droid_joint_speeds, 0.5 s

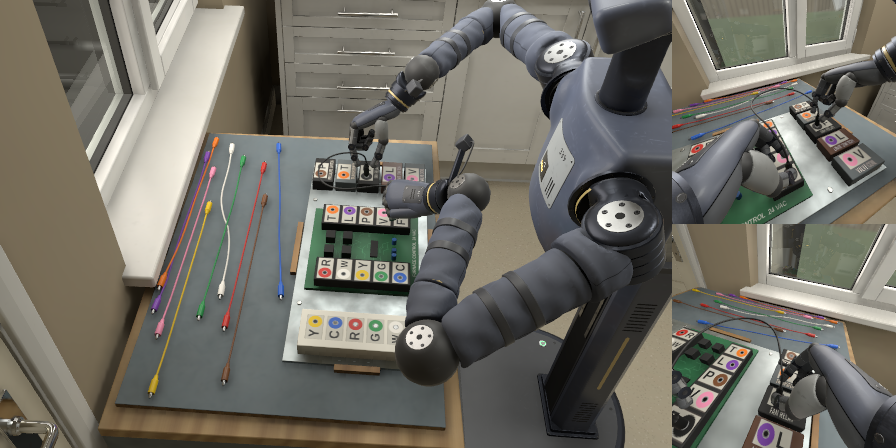R joints 59 75 -68 133 54 -49 76, 457 -183 87, 2 48 -88, 100 -1 2, 9, tips 15 30 125, 15 64 126, 6 43 73, -9 39 64, -22 39 59. L joints 68 29 -87 138 23 -79 111, 377 -61 86, 1 -54 -84, -99 11 -8, 9, tips 15 -30 124, 15 -65 126, 7 -44 73, -10 -39 64, -22 -39 58. Torso joints 632. Base. Camera 445 889 977, 5 -70 -71, -100 -8 1

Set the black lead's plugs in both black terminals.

[0.00, 0.00, 0.00, 0.00, 0.00, 0.00, 0.00, 1.00, 0.000, 0.016, 0.001, 0.003, -0.017, 0.000, 0.000, 0.000, 0.000, 0.000, 0.002, 0.005, 0.000, 0.000, 0.000, 0.00, 0.00, 0.00, 0.00, 0.00, 0.00, 0.00, 1.00, 0.000, -0.010, 0.000, 0.001, 0.017, -0.001, 0.000, 0.000, 0.002, 0.000, -0.002, 0.003, 0.002, 0.000, 0.002, 0.000, 0.000, 0.000, 0.000]
